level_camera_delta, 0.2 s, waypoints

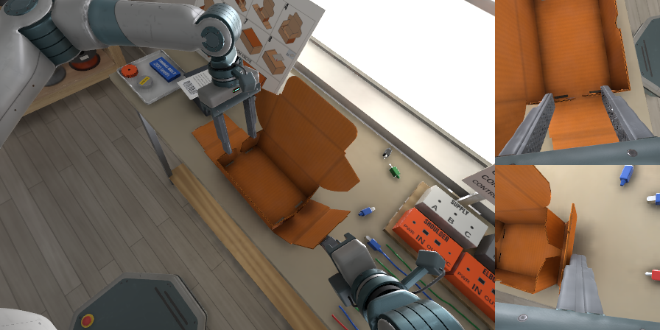R 210 516 102, -5 81 58, 55 51 -66, 0. L 29 519 342, 21 94 -26, -77 0 -64, 70. Base. Camera 601, 8 88 46, 100 -9 0

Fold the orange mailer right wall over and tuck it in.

R488481516505500503515 L501511500499500502492 B500500500
